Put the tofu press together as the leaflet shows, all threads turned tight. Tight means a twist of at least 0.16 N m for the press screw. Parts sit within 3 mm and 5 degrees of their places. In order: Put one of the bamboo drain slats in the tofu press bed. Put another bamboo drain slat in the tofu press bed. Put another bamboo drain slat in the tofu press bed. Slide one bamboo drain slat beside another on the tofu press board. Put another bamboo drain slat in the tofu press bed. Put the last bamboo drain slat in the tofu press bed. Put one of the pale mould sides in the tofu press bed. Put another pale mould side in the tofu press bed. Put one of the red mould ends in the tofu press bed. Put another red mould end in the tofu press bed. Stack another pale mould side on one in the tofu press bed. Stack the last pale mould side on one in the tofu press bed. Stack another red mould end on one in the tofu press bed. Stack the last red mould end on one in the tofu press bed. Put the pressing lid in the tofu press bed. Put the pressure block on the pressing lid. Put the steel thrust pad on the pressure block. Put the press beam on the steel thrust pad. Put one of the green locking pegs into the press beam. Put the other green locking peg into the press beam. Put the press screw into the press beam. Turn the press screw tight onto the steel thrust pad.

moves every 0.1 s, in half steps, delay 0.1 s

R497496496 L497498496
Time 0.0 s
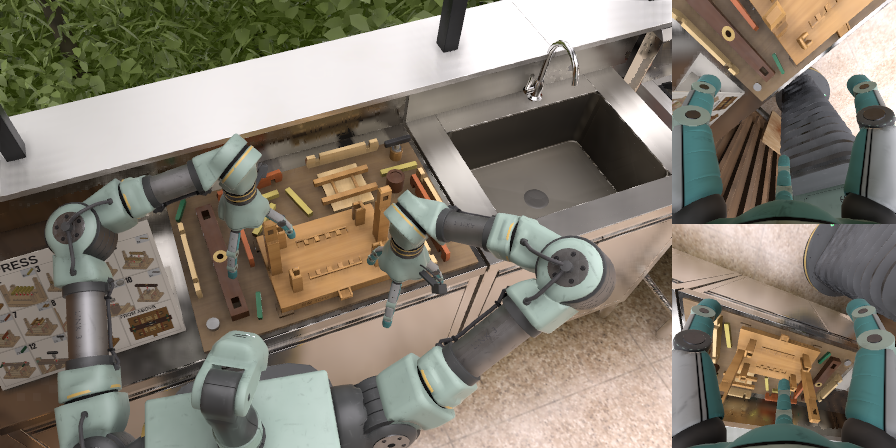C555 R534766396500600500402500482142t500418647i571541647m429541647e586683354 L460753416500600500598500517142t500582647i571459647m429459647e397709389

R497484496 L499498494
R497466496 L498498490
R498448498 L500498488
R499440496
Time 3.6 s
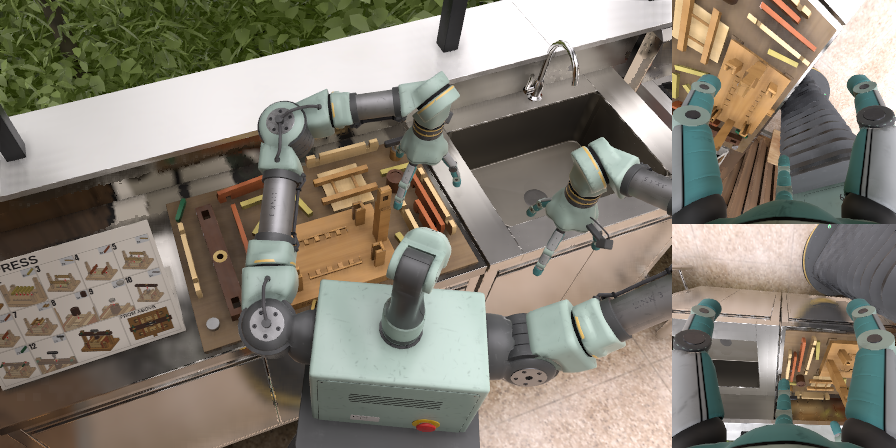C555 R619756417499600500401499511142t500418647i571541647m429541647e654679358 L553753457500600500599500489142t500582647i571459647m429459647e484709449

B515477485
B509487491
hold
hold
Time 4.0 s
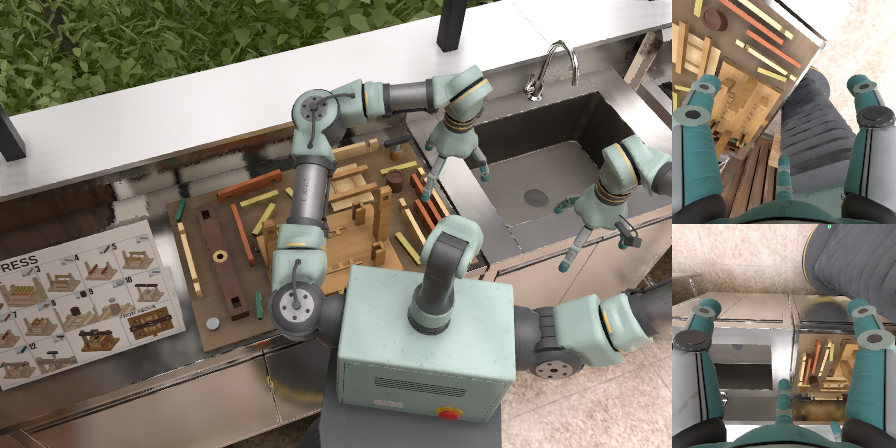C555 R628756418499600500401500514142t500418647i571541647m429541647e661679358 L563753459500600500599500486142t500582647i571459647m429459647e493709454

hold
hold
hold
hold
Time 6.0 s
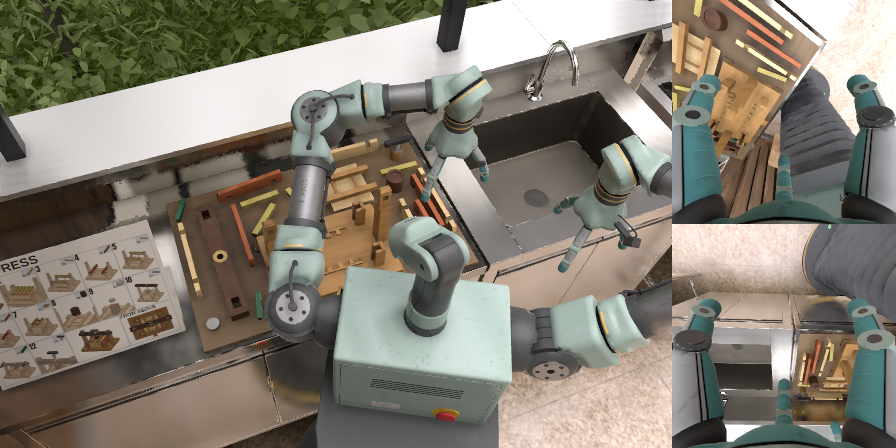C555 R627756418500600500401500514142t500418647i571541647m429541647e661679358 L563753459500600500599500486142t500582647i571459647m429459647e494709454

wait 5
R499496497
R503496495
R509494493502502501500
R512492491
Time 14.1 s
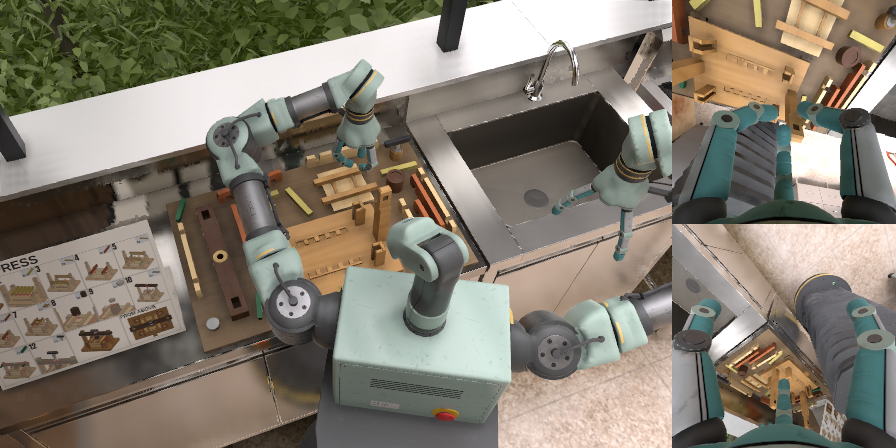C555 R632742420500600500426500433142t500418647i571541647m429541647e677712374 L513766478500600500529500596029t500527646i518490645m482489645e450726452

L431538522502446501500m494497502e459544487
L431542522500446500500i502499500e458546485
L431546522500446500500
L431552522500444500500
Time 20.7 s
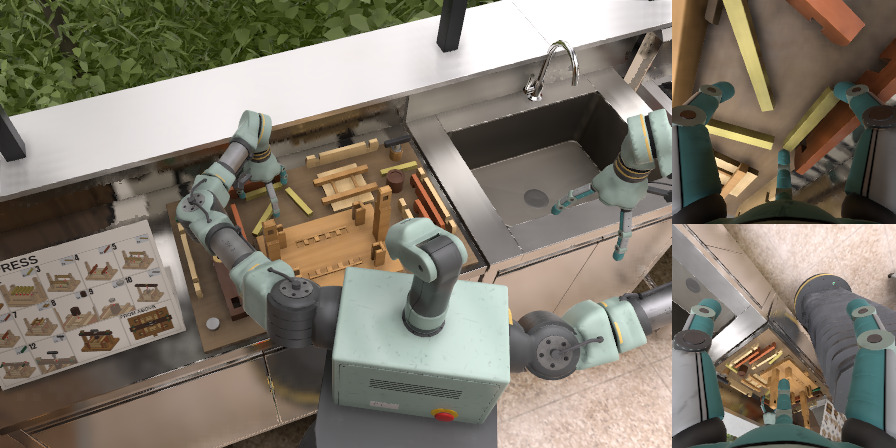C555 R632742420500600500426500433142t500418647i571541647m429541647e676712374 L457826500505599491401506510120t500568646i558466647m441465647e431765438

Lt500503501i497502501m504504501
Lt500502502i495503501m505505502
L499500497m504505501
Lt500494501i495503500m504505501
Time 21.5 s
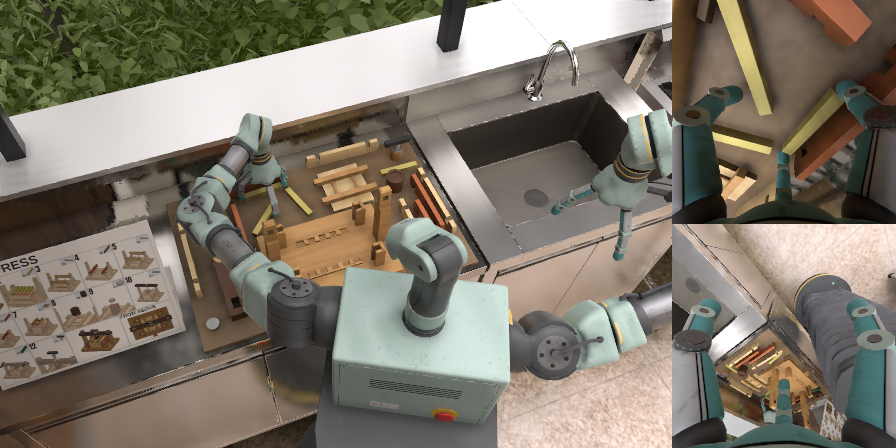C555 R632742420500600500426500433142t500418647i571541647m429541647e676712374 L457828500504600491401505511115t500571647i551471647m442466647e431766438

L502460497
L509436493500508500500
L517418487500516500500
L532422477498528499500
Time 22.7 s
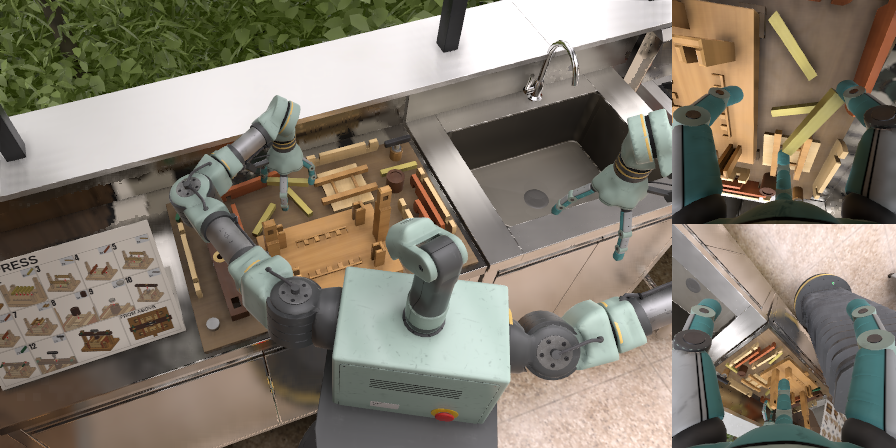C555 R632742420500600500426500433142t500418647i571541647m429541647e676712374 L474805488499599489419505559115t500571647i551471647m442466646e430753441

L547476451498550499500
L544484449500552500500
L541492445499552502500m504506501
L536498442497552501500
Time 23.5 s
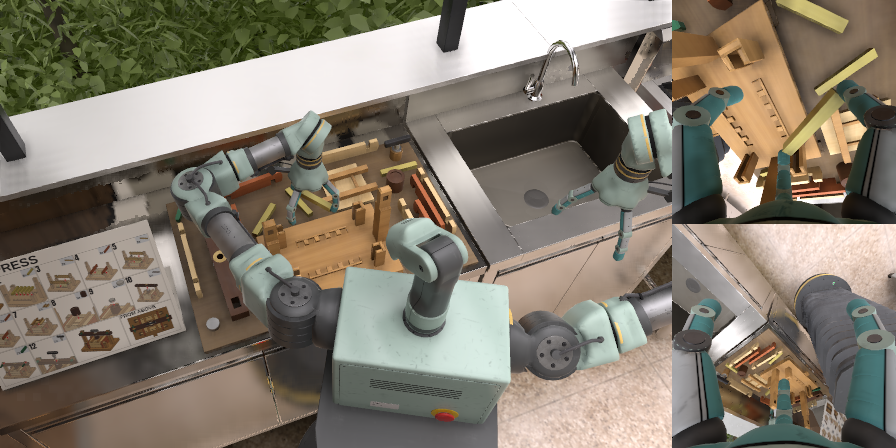C555 R632742420500600500426500433142t500418647i571541647m429541647e676712374 L485803473493599490458506591116t500571647i551471647m442466646e431750441

L518534429498552499500
L515536430498552499500
L514538429498550499500
L514540429498550499500
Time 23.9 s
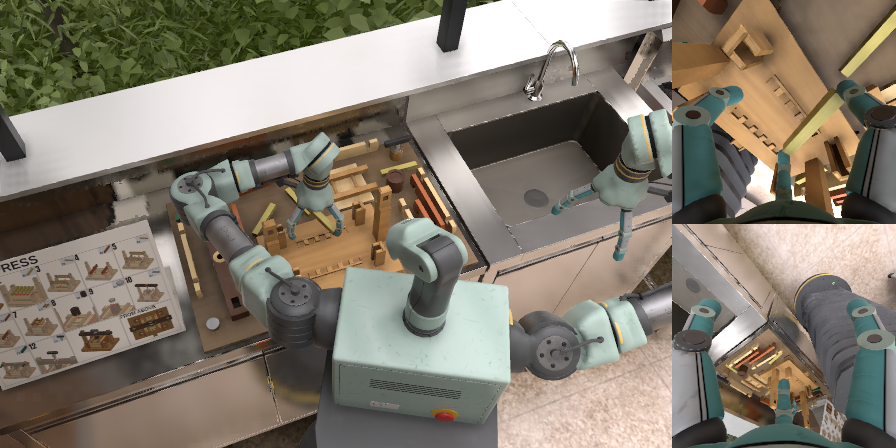C555 R632742420500600500426500433142t500418647i571541647m429541647e676712374 L488808463490599491484507599116t500571647i551471647m442466646e429752440

L513538431498548499500
L510534439497542501500
L509524452498534499500
L507514469
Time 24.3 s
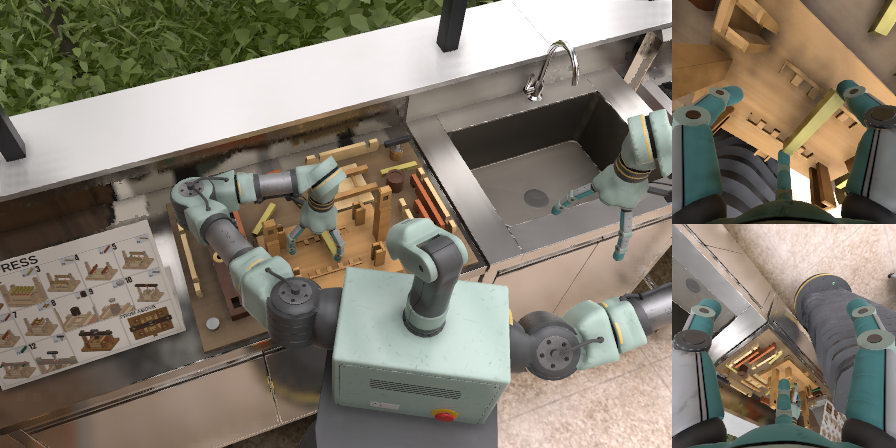C555 R632742420500600500426500433142t500418647i571541647m429541647e676712374 L490815452488599493511508599116t500571647i551471647m442466646e429756439

L503506483
L500502493500504500500
hold
hold
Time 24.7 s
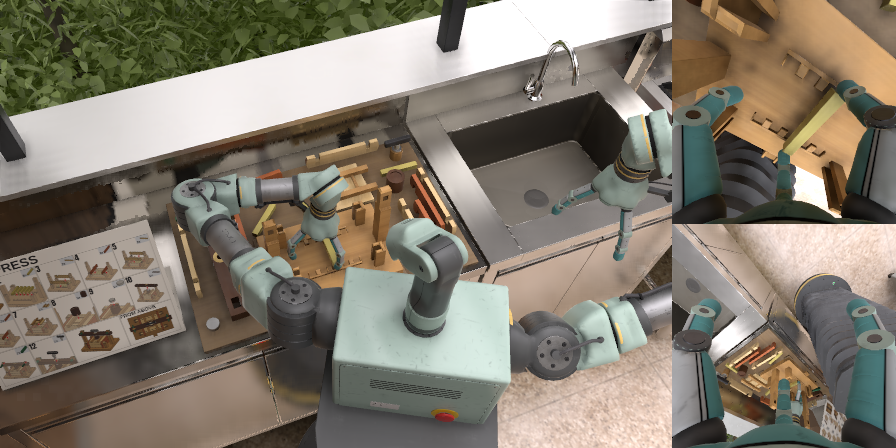C555 R632742420500600500426500433142t500418647i571541647m429541647e676712374 L491816450488599494516508598116t500571647i551471647m442466646e429756439

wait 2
L499502495501498498500
L500506493503498495500
L499512490504498493500
L499514490504498493500
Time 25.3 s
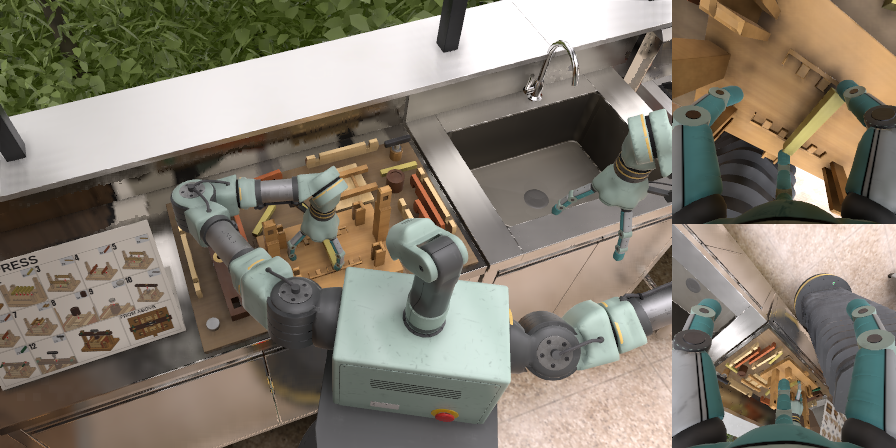C555 R632742420500600500426500433142t500418647i571541647m429541647e676712374 L491817450490599494515507599116t500571647i551471647m442466646e428757438

L499514495
L498512496
L497508501
L496504502
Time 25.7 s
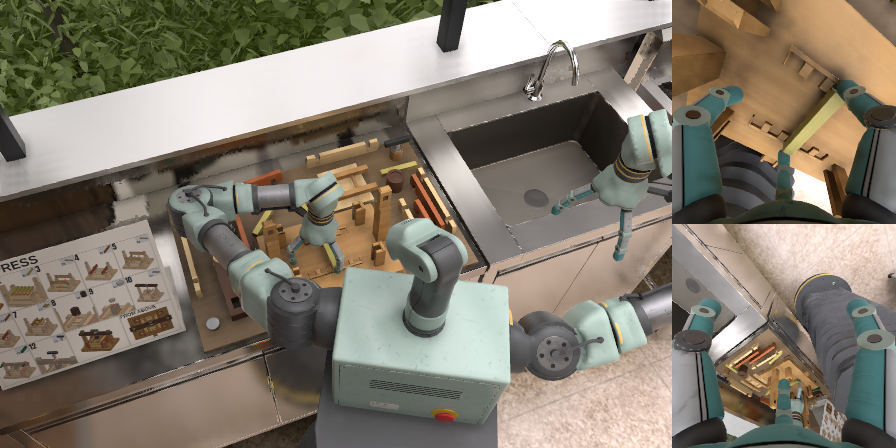C555 R632742420500600500426500433142t500418647i571541647m429541647e676712374 L491819449492600496515506599116t500571647i551471647m442466646e427759437

L496502502503500499500
L497502501504500500500
L499502497
L499502497505500503500
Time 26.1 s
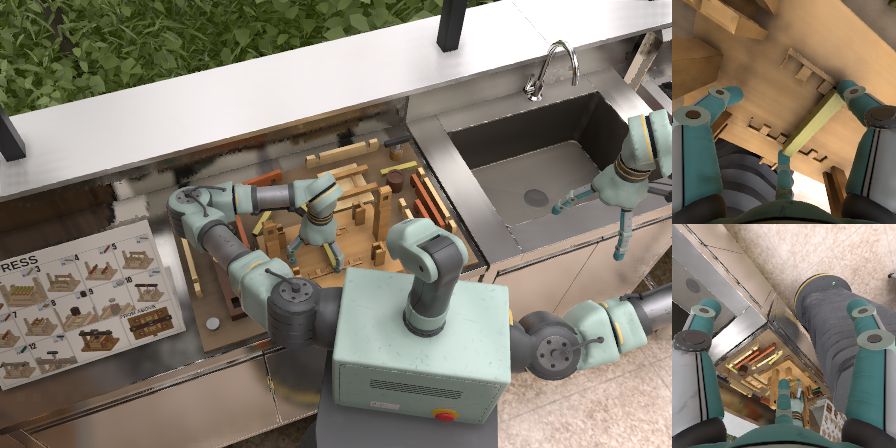C555 R632742420500600500426500433142t500418647i571541647m429541647e676712374 L491820450492600497515504599116t500572647i551471647m442466646e427759437

L500504496505500503500
L499504497505500503500
L499502497
hold
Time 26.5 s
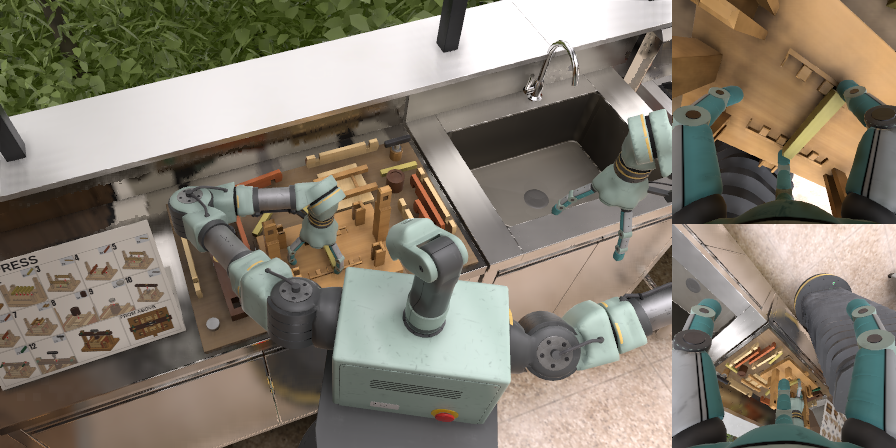C555 R632742420500600500426500433142t500418647i571541647m429541647e676712374 L491820450491600499515502599116t500572647i551471647m442466646e427759437

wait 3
L498496499502500501500
L498492499503500502500
L498488499506500501500
L498486499508500502500
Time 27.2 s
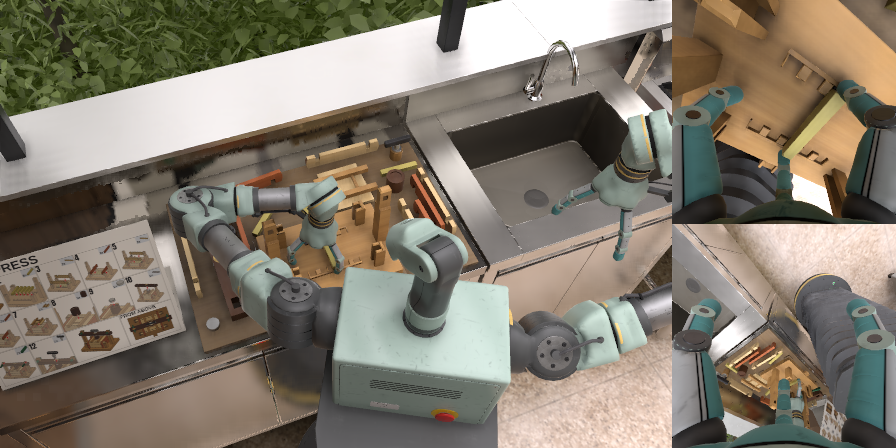C555 R632742420500600500426500433142t500418647i571541647m429541647e676712374 L491820450490599501515501599116t500572647i551471647m442466646e427759437

L498486499
L498488499505500503500
L498490499503500502500
hold
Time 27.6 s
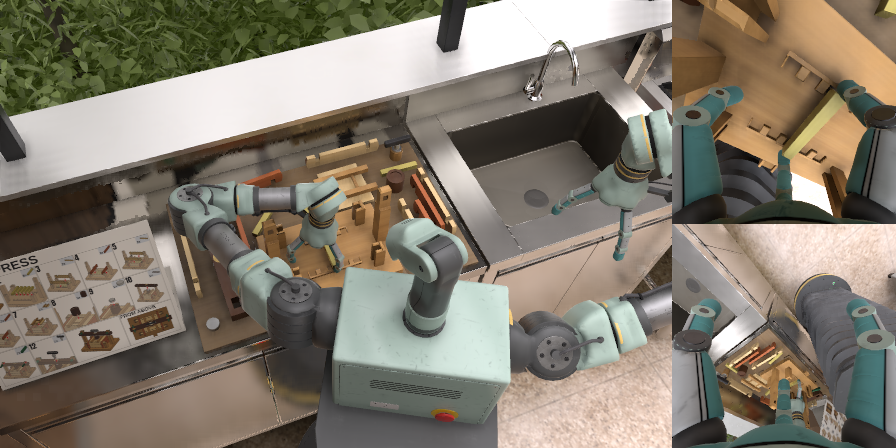C555 R632742420500600500426500433142t500418647i571541647m429541647e676712374 L490818450489599504515498599116t500572647i551471647m442466646e428758438

hold
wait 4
L501500498498500499500
L501500498495502497500
L501502498494502494500
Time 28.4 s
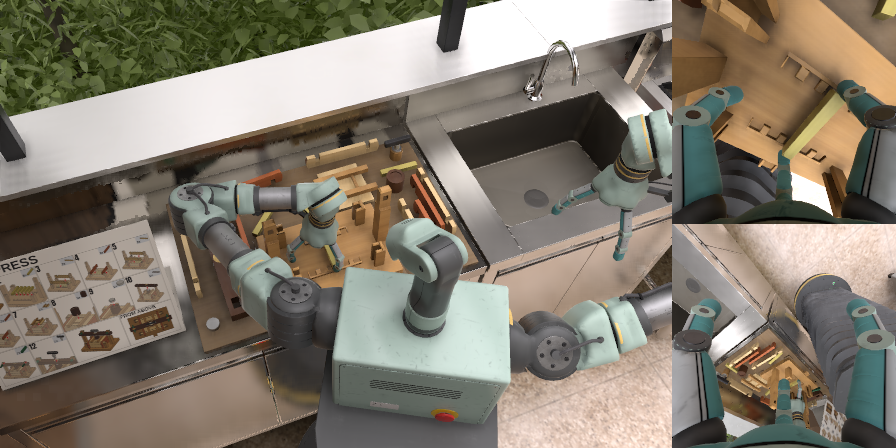C555 R632742420500600500426500433142t500418647i571541647m429541647e676712374 L491818450489599504515498599116t500572647i551471647m442466646e428758438

L499504497492502493500
L498508499
L498512499495500497500
L497508501
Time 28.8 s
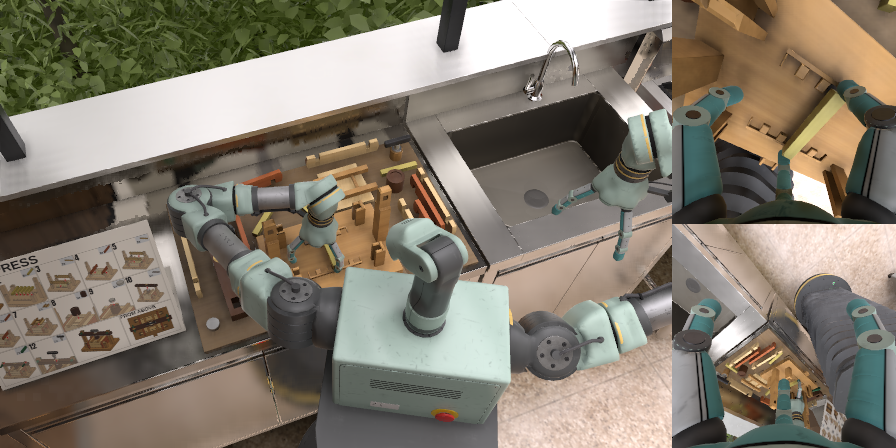C555 R632742420500600500426500433142t500418647i571541647m429541647e676712374 L491819450492600500516501599116t500572647i551471647m442466646e427759437

L496506502
L496502502502500501500
L497502501503500502500
L498502499506500501500
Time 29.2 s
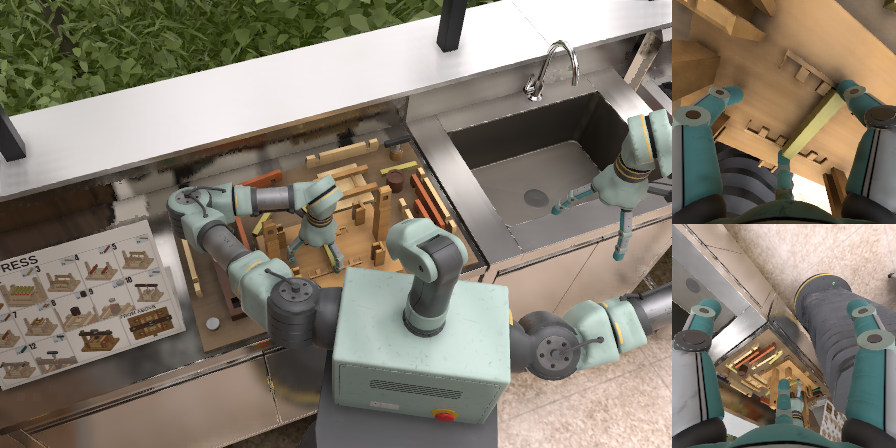C555 R632742420500600500426500433142t500418647i571541647m429541647e676712374 L490820451492600499516502599116t500572647i551471647m442466646e427759436

L499504497506500501500
L499504497506500501500
L499506497505500503500
hold
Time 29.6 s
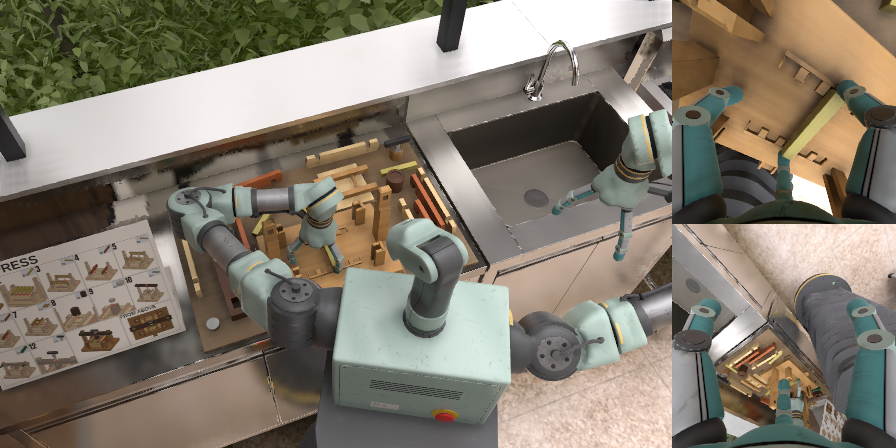C555 R632742420500600500426500433142t500418647i571541647m429541647e676712374 L491820450492600502516500599116t500571647i551471647m442466646e426760436

hold
hold
hold
hold
L497498501505498503500
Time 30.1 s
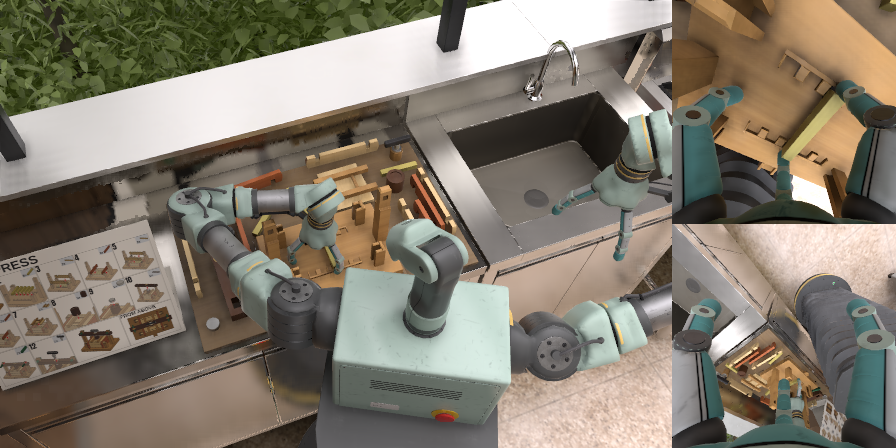C555 R632742420500600500426500433142t500418647i571541647m429541647e676712374 L491821450491600502516499599116t500571647i551471647m441465646e427760436

L497494501
L496488502508498502500
L495488501508498502500
L496488500
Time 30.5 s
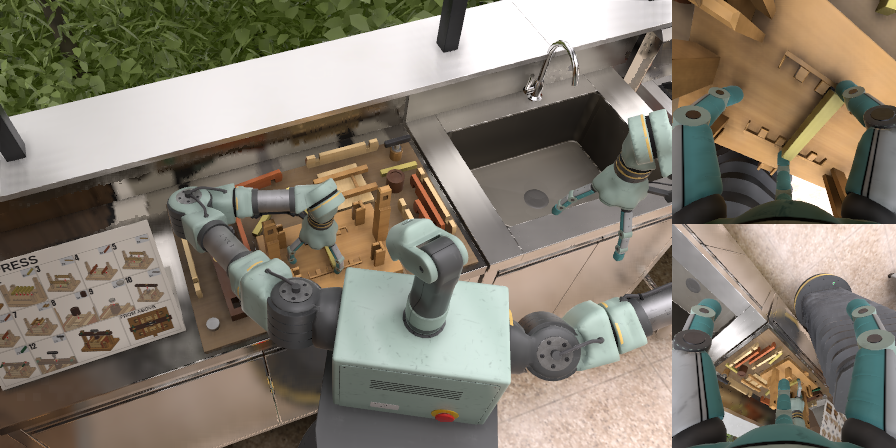C555 R632742420500600500426500433142t500418647i571541647m429541647e676712374 L491820451491599505516497599116t500570647i551471647m441465646e427759437

hold
hold
L499498497502500501500
L500498500
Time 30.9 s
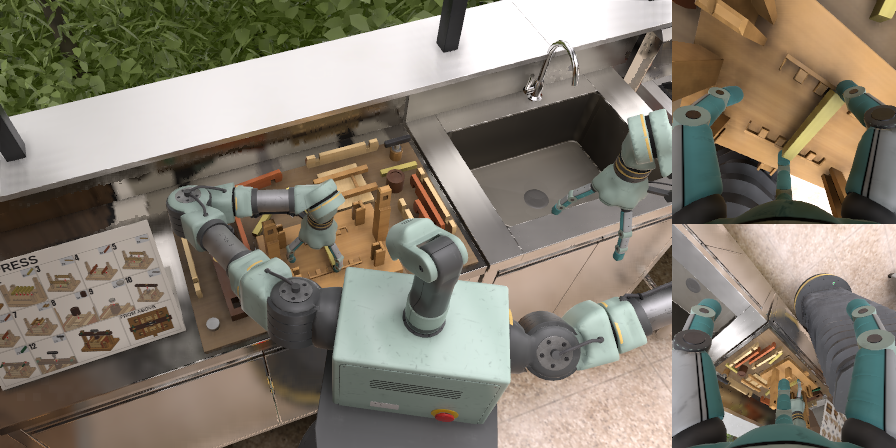C555 R632742420500600500426500433142t500418647i571541647m429541647e676712374 L490819451490599506515495599116t500571647i551471647m441466646e427758437

hold
hold
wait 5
L498500499498500499500
L499500497494500499500
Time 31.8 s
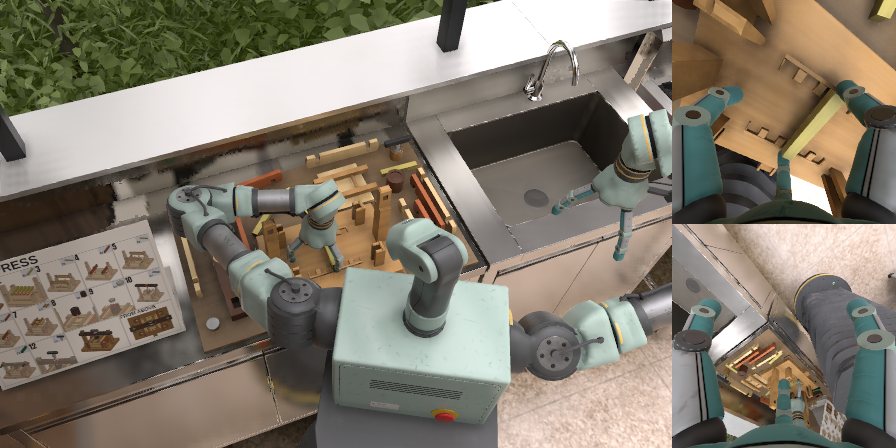C555 R632742420500600500426500433142t500418647i571541647m429541647e676712374 L490819451490599506515495599116t500571647i551471647m441465646e427758437

L499502497492500498500
L500502496492500498500
L499502497492500498500
L499502497494500499500
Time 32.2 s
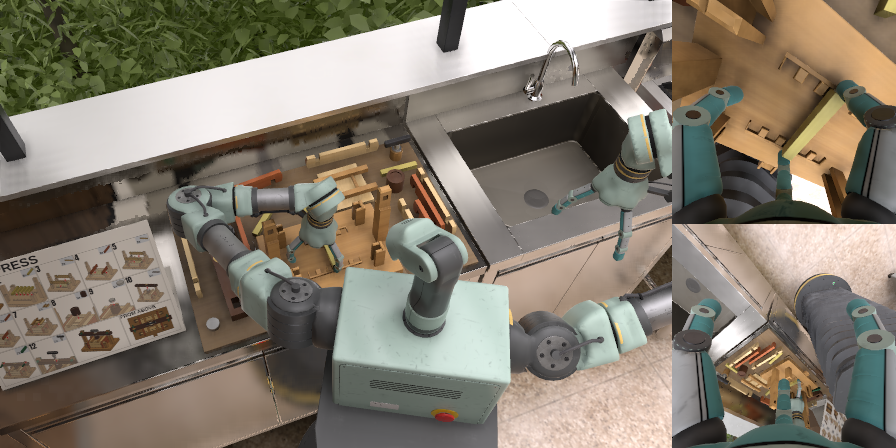C555 R632742420500600500426500433142t500418647i571541647m429541647e676712374 L490820451491600502516499599116t500571647i551471647m441466646e427759437

L498502499494500499500
L498502499495500497500
L498500499495500497500
L497500501495500497500
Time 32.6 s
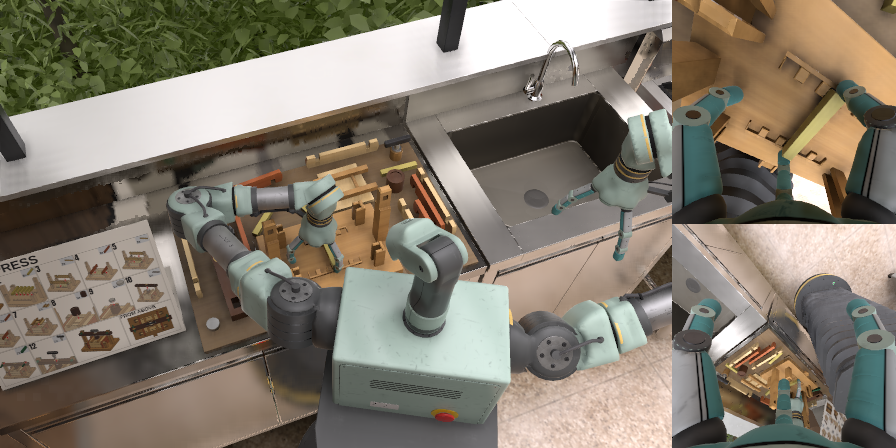C555 R632742420500600500426500433142t500418647i571541647m429541647e676712374 L490820451492600499515502599116t500571647i551471647m441466646e426759436

L497500501
L498500503
L499500502498500499500
hold
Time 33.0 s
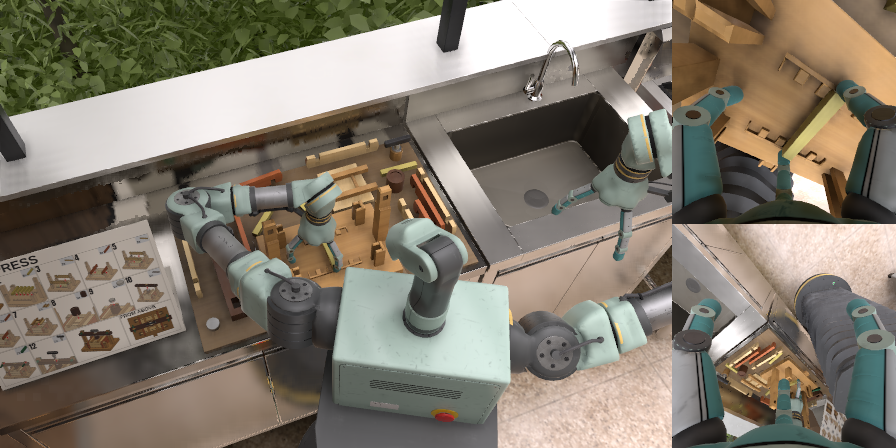C555 R632742420500600500426500433142t500418647i571541647m429541647e676712374 L490820451493600497516504599116t500571647i551471647m441466646e426759436

hold
Lt500497500m504505501
Lt500499500m501502500
Lt500501500i501500500m499500500
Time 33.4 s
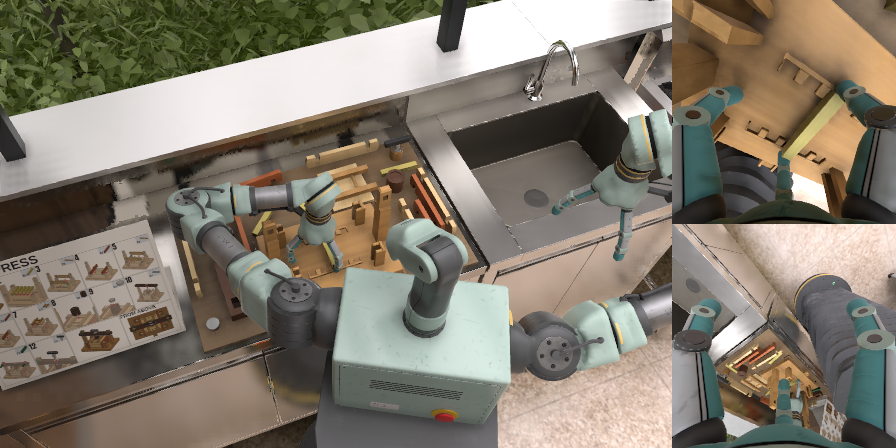C555 R632742420500600500426500433142t500418647i571541647m429541647e676712374 L490820451493600497516504599116t500571646i551471647m441465646e426759436

L498498499t500503500i502499500m498499500
Lt500504500i504498500m497499500
Lt500505500i505497500m497498500
Lt500506500i513492500m492496500
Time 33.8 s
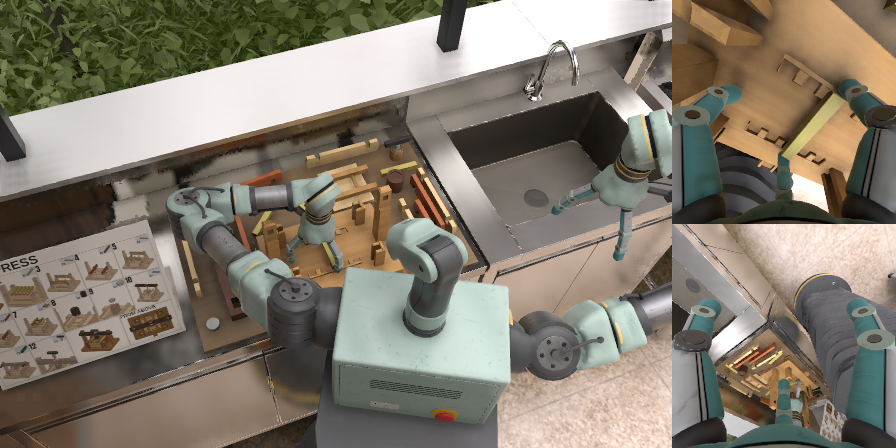C555 R632742420500600500426500433142t500418647i571541647m429541647e676712374 L490821451493600497516504599122t500575646i553469647m438464646e426759436

Lt500502500m494497500
Li509495499m498499501
Lt500498500
hold
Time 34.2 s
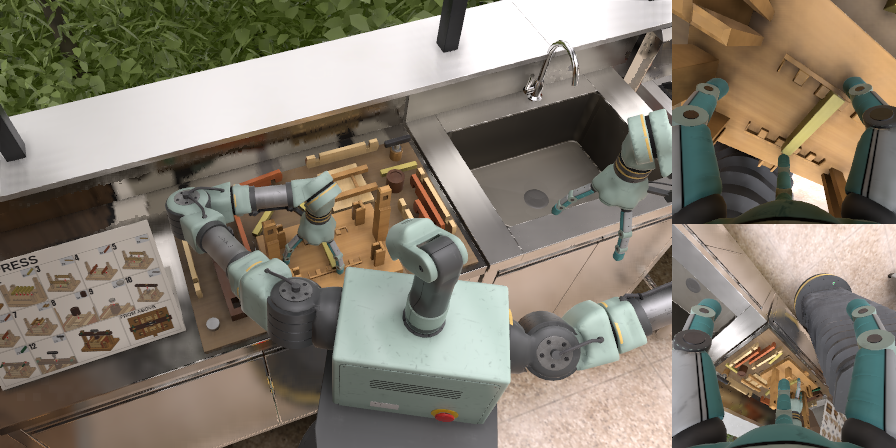C555 R632742420500600500426500433142t500418647i571541647m429541647e676712374 L490820451493600497516504599137t500577646i566462647m433461647e426759436

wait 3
L499488497
L499474497
L500452500
L502434508500496500500t500495500i496502500m503502500
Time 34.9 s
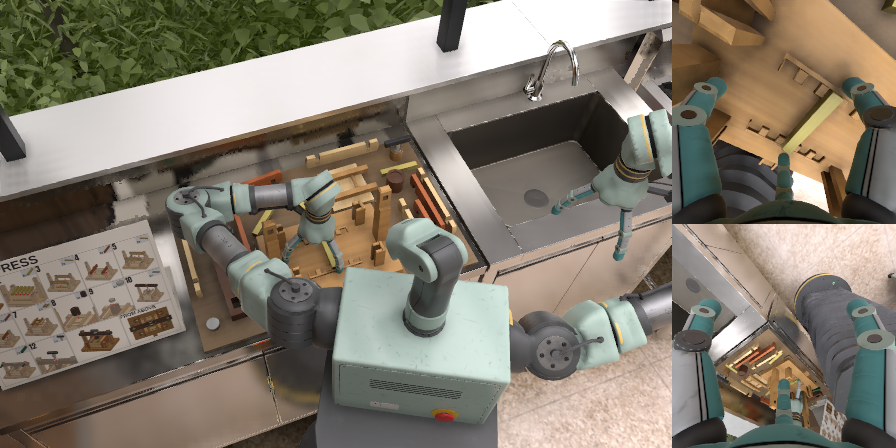C555 R632742420500600500426500433142t500418647i571541647m429541647e676712374 L490818451493600497516504599137t500577646i566462647m434461647e426758436

L510426538500484500500t500487500i490506500m510506500
L521430570501470498500i490506500
L531438602503456499500t500491500i490505500m509506500
L534446617503450499500t500495500i490506500m509506500
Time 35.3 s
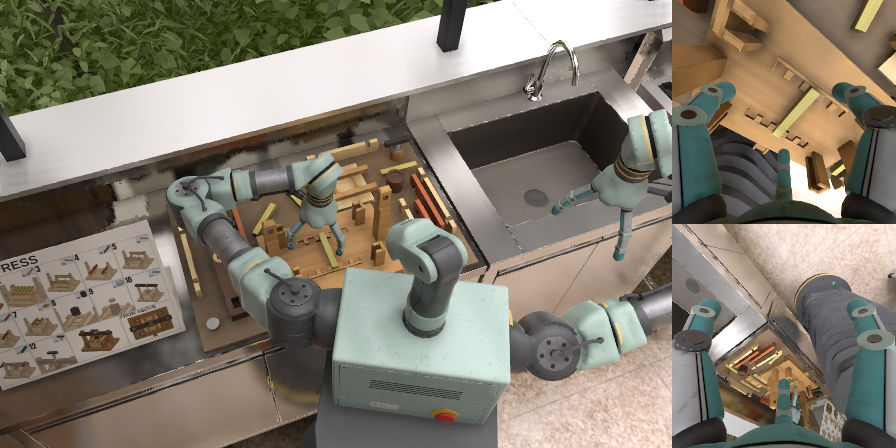C555 R632742420500600500426500433142t500418647i571541647m429541647e676712374 L493808460494600496504504600113t500564646i556468647m443467647e429752440

L533452621503446499500t500496500i490506500m510506500
L528456618504446498500t500495500i490506500m510505500
L518464608505446499500t500493500i490506500m510505500
L504474595505446499500t500492500i490506500m510506500
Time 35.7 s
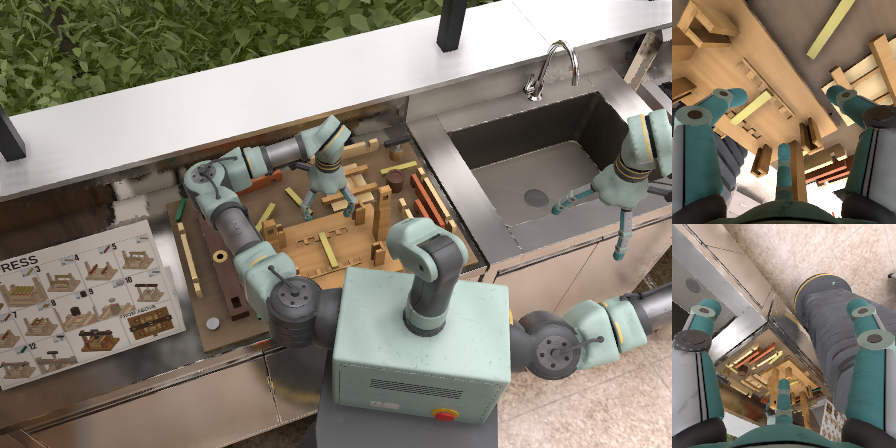C555 R632743420500600500426500433142t500418647i571541647m429541647e676712374 L498801478496600496475503597091t500558647i544475647m455474647e438749447

L487488578505446499500t500492500i490506500m510506500
L468500562504446498500t500492500i489506500m510506500
L449512544504446498500t500492500i489506500m511506500
L428524528503444499500t500488500i489506500m511506500e471530478
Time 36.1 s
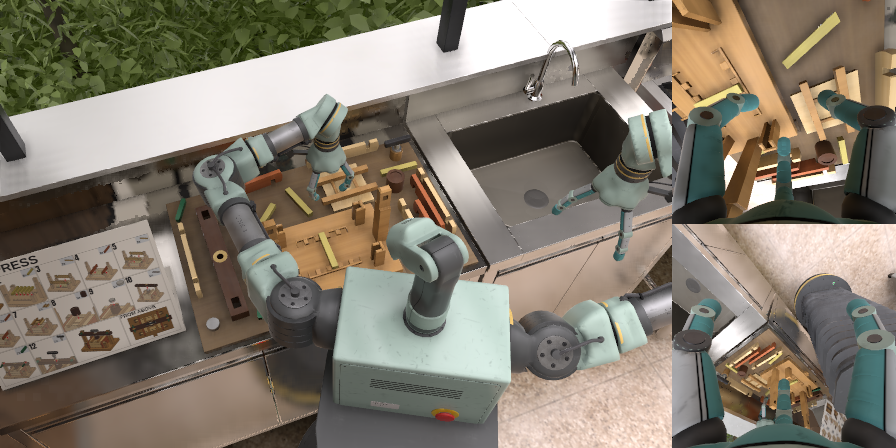C555 R632743420500600500426500433142t500418647i571541647m429541647e676712374 L495800490498600497449502586066t500548647i532482647m466481647e441749448

L409538509504444500500t500488500i495503500m510506500
L395550494504444500500t500488500i495503500m505503500
L381560481505446499500t500488500m504502500
L373564475504446498500t500497499i494503498m505503498
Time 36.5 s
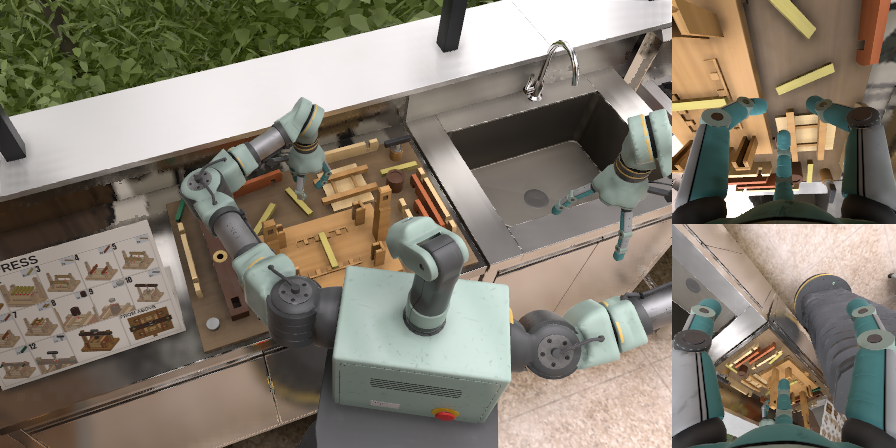C555 R632742420500600500426500433142t500418647i571541647m429541647e677712374 L480807491499600498426500567044t500533647i525486647m475485647e432755441

L371568471504448498500t500490496i484509493m516510493
L378568470503450499500t500498500i498501499m502502499
L407568476503462499500t500490498i491505497m509505497
L442562485502476501500t500502502i508495503m492495503
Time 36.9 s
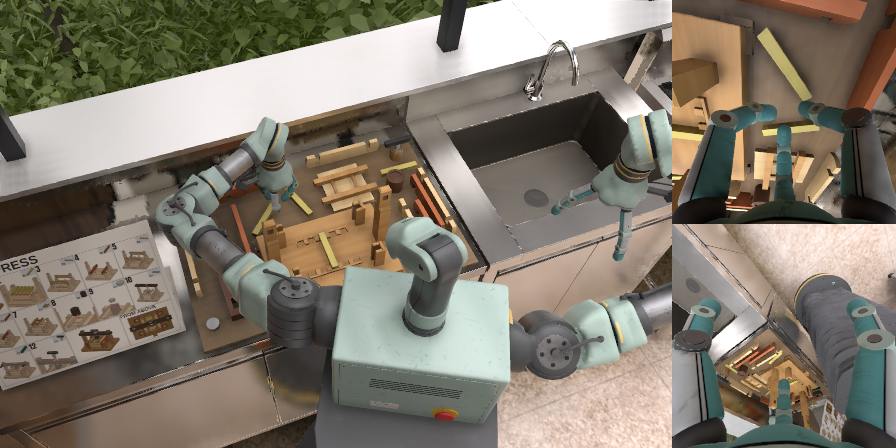C555 R632742420500600500426500433142t500418647i571541647m429541647e677712374 L461818487500600500411500545027t500527645i517490644m483491644e420761430

L473544491t500501502i507496503
L490524497t500503502m492495503
L497508498500498500500
hold
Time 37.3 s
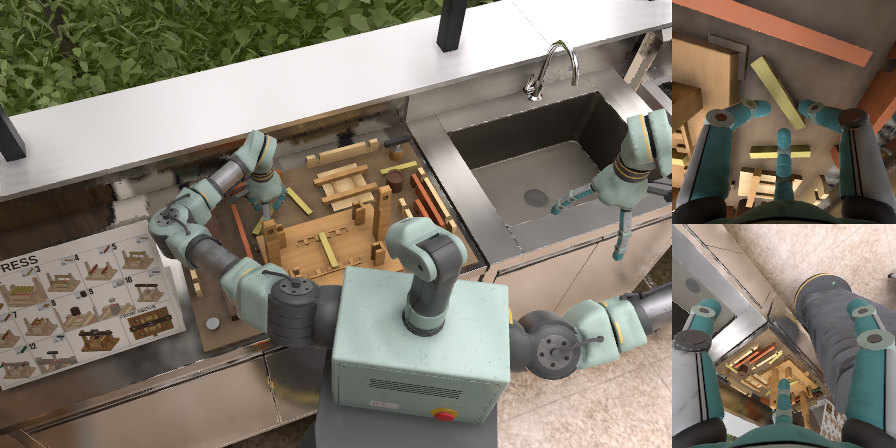C555 R632742420500600500426500433142t500418647i571541647m429541647e677712374 L458824486500600500409500541038t500528647i523487647m477487646e419763427

hold
hold
hold
hold
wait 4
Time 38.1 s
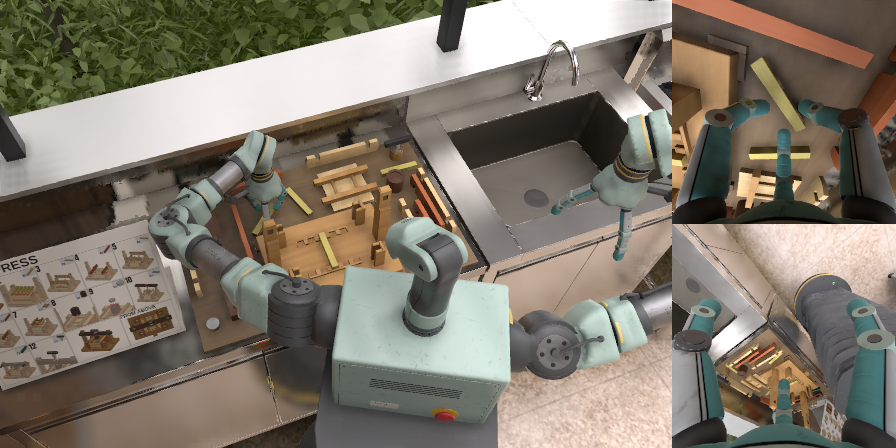C555 R632742420500600500426500433142t500418647i571541647m429541647e677712374 L458824486500600500409500540038t500528647i523486647m477486647e419764427

hold
L502496497
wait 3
L499508497
L499518497t500495500i496503500m504502500
L499526497501502498500t500487500i490506500m511506500
L501526498t500496499i498501499m502501499
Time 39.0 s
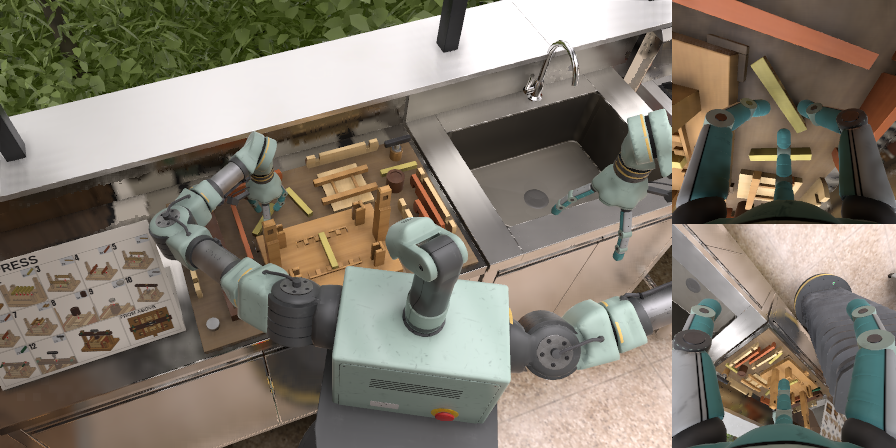C555 R632742420500600500426500433142t500418647i571541647m429541647e677712374 L458825486500600500409500540034t500525647i522487647m478487647e419764427

L501518498t500495498i493504497m507504497
Lt500499500i495503500m504503500
Lt500495499i495503499m505503499
Lt500492498i493504498m507505498
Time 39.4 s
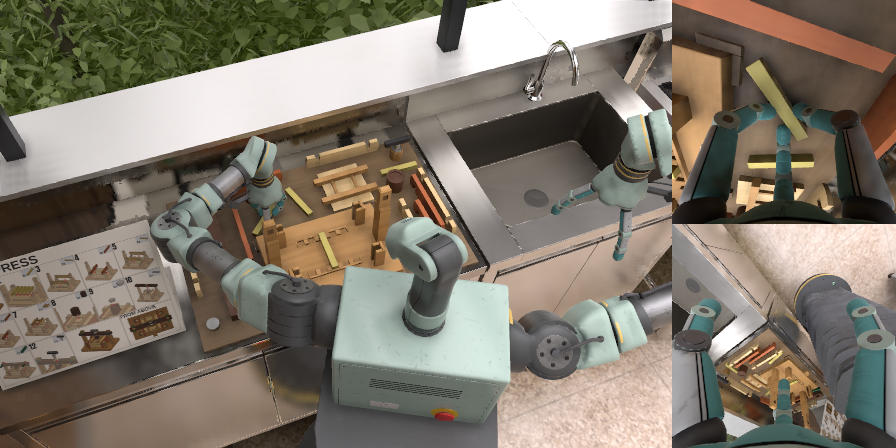C555 R632742420500600500426500433142t500418647i571541647m429541647e677712374 L458828486501600500409501541020t500520647i514491646m485491646e419766426

Lt500489496i492506495m509506495
hold
Lt500489495i495507496m506507496
Lt500490496i497507497m503507497
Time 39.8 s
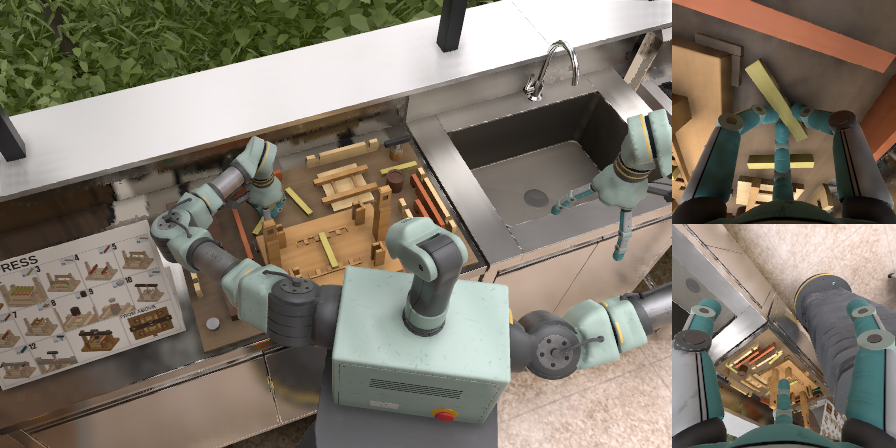C555 R632742420500600500426500433142t500418647i571541647m429541647e677712374 L458828486501600500409501541014t500518647i511491644m490491644e419766426

L499494497m502507498
L499480497
L501462498i498508498m501508498
L503434499500498500500i495506497m505506497
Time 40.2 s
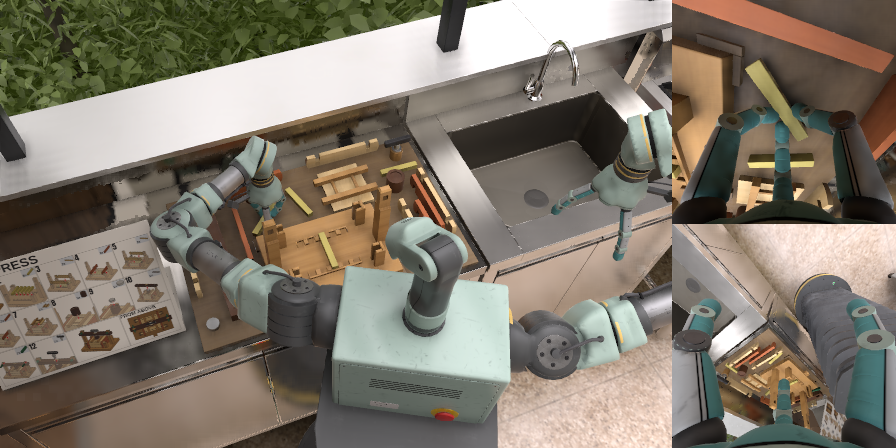C555 R632742420500600500426500433142t500418647i571541647m429541647e677712374 L458827486501600500409501541014t500519647i510492644m490492644e419765426

L513416498499496502500
L541418496501486503500
L577434494500474504500
L610460495501464505500
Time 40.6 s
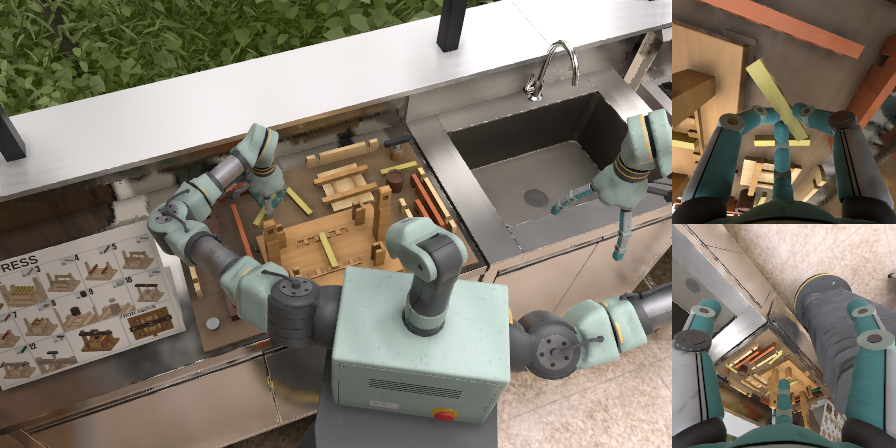C555 R632742420500600500426500433142t500418647i571541647m429541647e677712374 L461816486500600500408500538013t500519647i509492644m491492644e419761428

L628478491500456507500
L623490479500452507500e571504560
L608494466500452507500e560498549
L582496444500452507500e537494531
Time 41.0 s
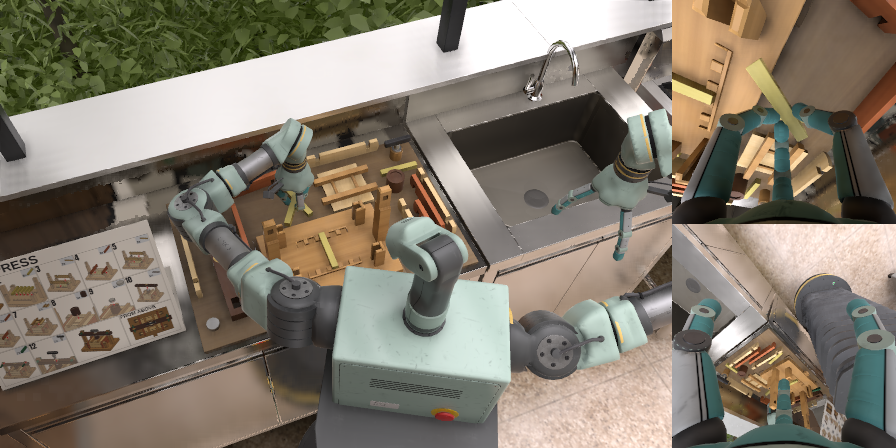C555 R632743421500600500426500433142t500418647i571541647m429541647e677712374 L481813484496600500401496513013t500519647i509492644m492492644e430761438

L556496424499452506500e517494515
L527498398499450506500e494502494
L504498382500450504500m502506497e474498480
L487500372500452507500e462498471
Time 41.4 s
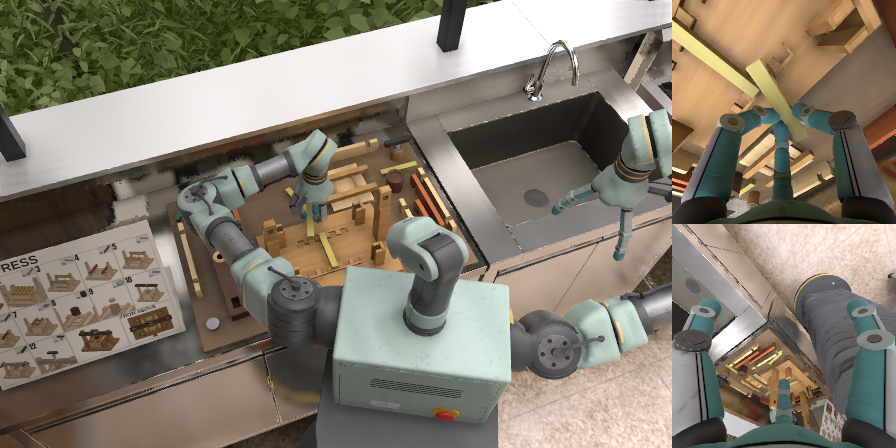C555 R632742420500600500426500433142t500418647i571541647m429541647e677712374 L488813470492600498401492487013t500519647i509492644m492492644e430760439

L480506375500456504500
L483520402500466504500
L489530436499478502500m504506497
L495528469
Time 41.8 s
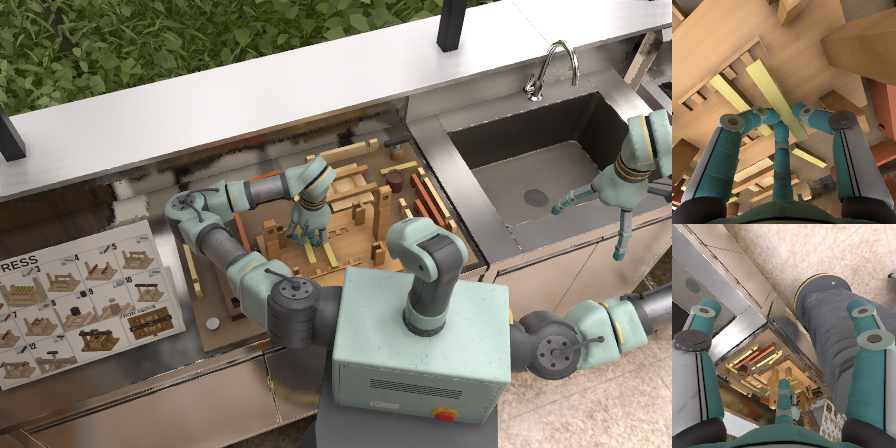C555 R632742420500600500426500433142t500418647i571541647m429541647e677712374 L486815454490599497406490468013t500519647i509492644m491492644e425762434

L498518487
hold
hold
hold
